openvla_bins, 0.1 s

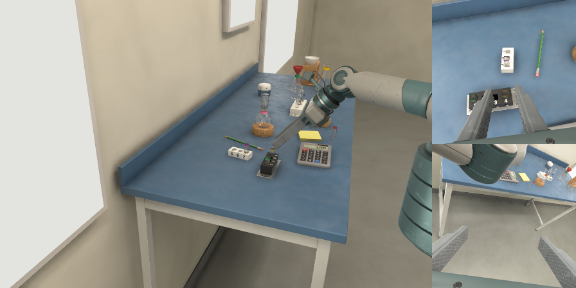R 681 6 640, -37 28 89, 64 -61 46, 128. L 190 -10 1082, -61 59 52, 36 -38 85, 40. Base. Camera 517, 1 -91 -41

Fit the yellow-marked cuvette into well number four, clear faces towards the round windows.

128 128 128 128 128 128 255 135 118 120 128 128 128 121 128 128 128
